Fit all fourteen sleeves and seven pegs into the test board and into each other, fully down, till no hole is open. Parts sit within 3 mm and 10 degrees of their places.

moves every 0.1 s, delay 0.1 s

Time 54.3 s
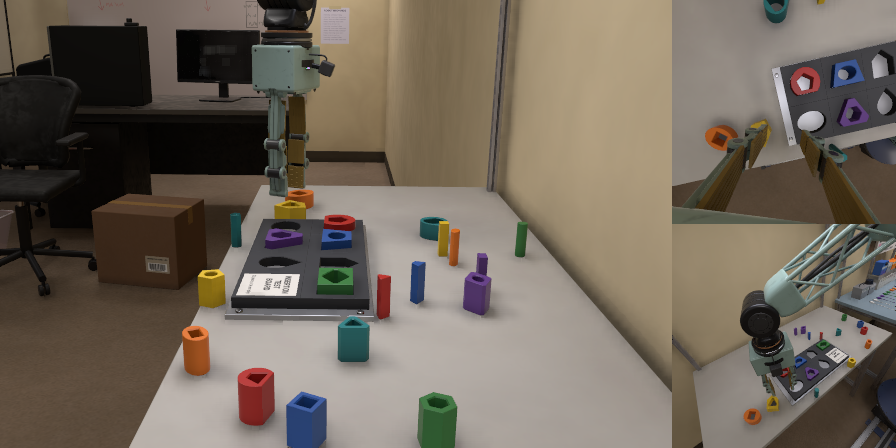C517 R477572555500600498458498409066e430441459

R500513524503509500500
R501512512
R500508504
hold
hold
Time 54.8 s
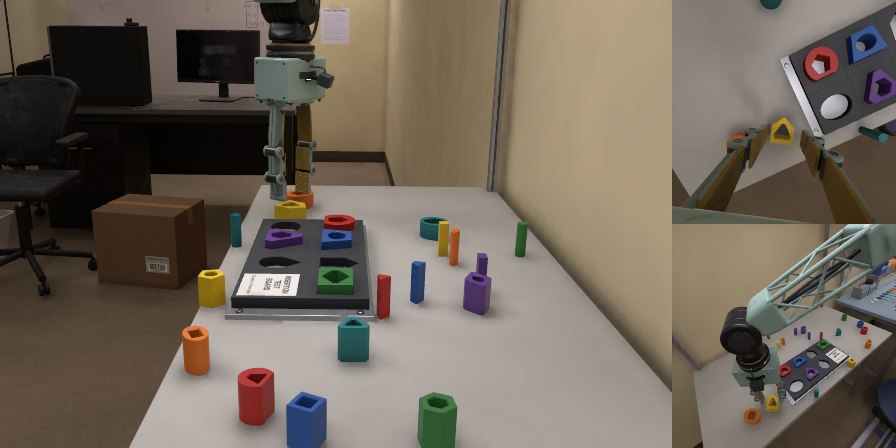C517 R478577566499600499444499417066e432451466

hold
R500506501
R500510501
R501514500
R501513500
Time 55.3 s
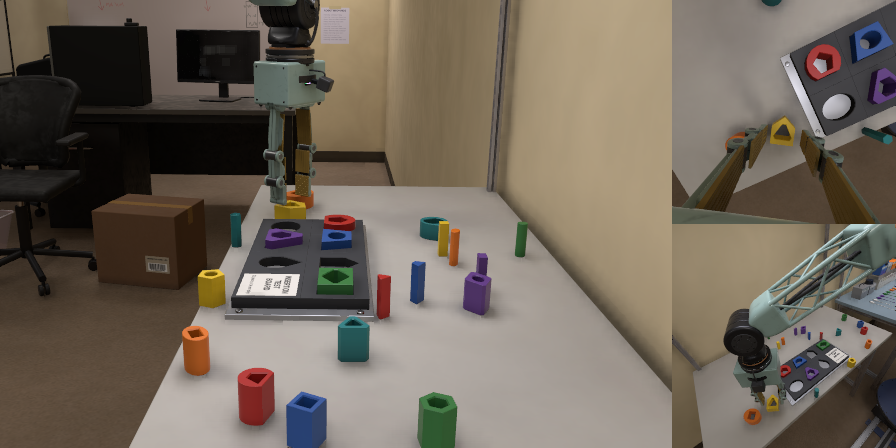C517 R478579566500600500444500417066e432451466

R500510501
R500506501500500499471
R500502500
hold
hold
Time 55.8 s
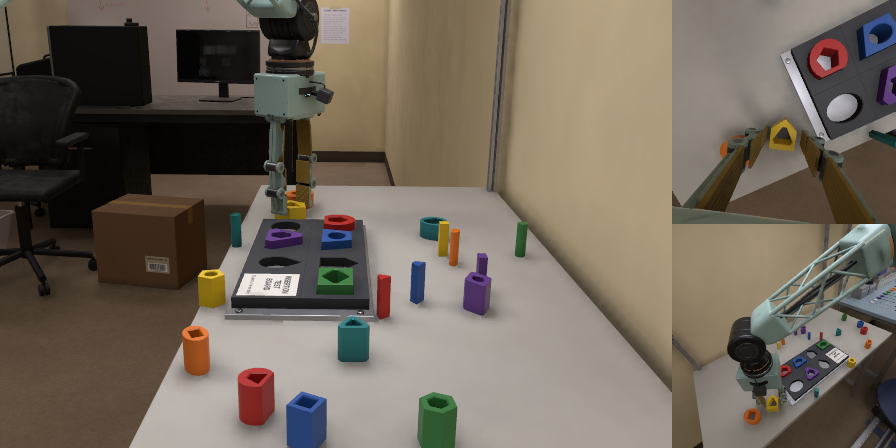C517 R478584566500600500444500417065e432453467

R500500500
hold
R500499500
R500492499
R501482496
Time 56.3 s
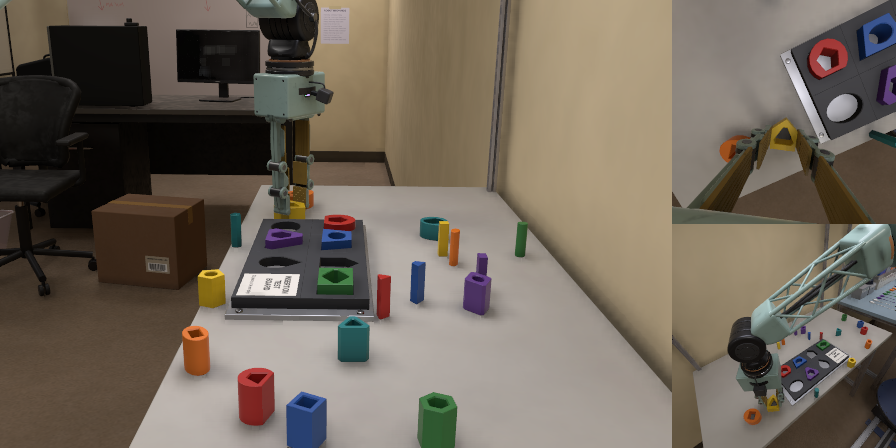C517 R478584566500600500444500417047e432453467

R505472483500498500500
R510469468500495501500
R514477453500491501500
R516489444499487501500
R517498440498486501500
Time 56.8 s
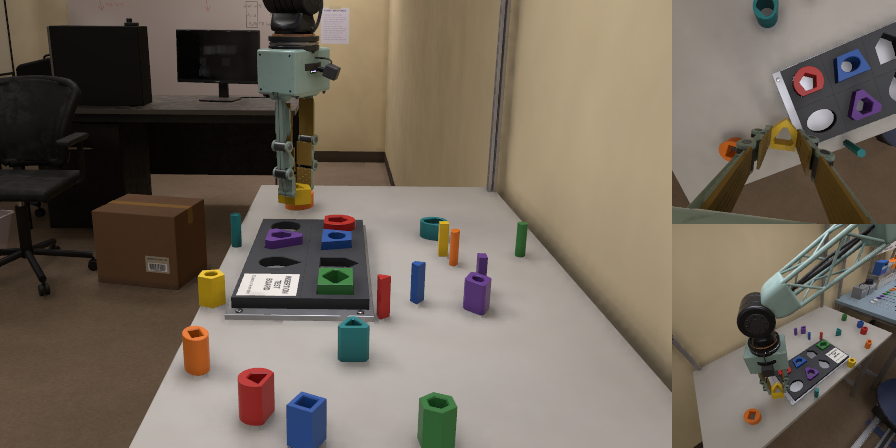C517 R481572554501600502451502413047e432439456

R518498440497486500500
R518499440497486500500
R518499440497485500500
R517500442498486500500
R516499445498487500500
